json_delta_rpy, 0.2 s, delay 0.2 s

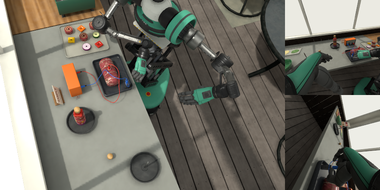R 360 174 87, 51 -21 -83, 53 84 11, 13, tips 17 27 107, 17 67 108, 6 43 74, -10 40 66, -22 39 60. L 297 500 306, -13 -54 -83, -95 30 -4, 96, tips 15 12 123, 21 -106 124, 4 -106 125, -13 -107 122, -28 -104 102. Base. Camera 947 648 1422, -37 -24 -90, -71 70 10

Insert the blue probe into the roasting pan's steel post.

{"right": {"position": {"x": 8.5, "y": -3.4, "z": 4.4}, "rotation": {"roll": -4.1, "pitch": -9.5, "yaw": 9.2}, "grip": 0.13}}
